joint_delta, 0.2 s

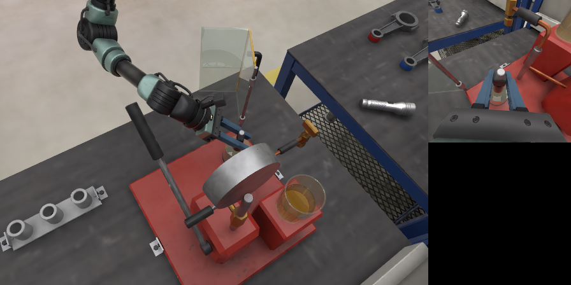R joints 85 31 -88 105 -111 61 -44, 527 41 117, 53 63 -57, 76 -64 0, 25. Torso joints 746. Camera 777 -267 798, -37 31 -88, 54 84 7

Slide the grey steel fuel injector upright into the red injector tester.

R499501498500495500502521
